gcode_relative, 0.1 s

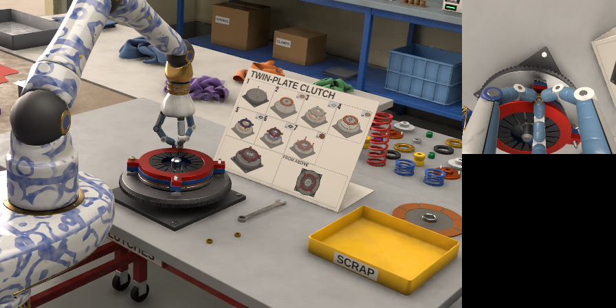R 578 142 102, -1 0 -100, 47 -88 0, 9, tips 0 -13 131, 11 6 132, -11 7 132. Base. Camera -721 -1141 822, 71 60 -37, 66 -75 6

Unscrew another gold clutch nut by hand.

G91 G1 X0.4 Y-0.4 Z0.0 A0.1 B-0.1 C12.9 S0.0
